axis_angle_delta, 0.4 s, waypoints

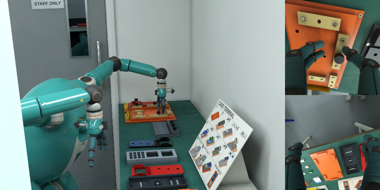R 326 -368 170, 0 1 -100, 0 100 1, 126, tips 0 -75 146, 12 74 147, -12 74 147. L 456 572 59, -2 5 -100, 33 -94 -5, 38, tips 0 29 146, 12 -25 147, -12 -25 146. Base. Camera 727 -1562 720, -17 95 -25, 98 17 -4

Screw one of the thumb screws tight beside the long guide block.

right position: -0.1 0.1 0.2; rotation: -0.97 -0.23 -0.05 0.8
left position: -3.0 0.0 0.0; rotation: 0.60 -0.58 0.55 0.2; gripper: 3.5; thumb: 0.0 -0.3 -0.1; index: 0.0 0.0 0.0; middle: 0.0 0.0 0.0
base: 0.0 0.0 0.0
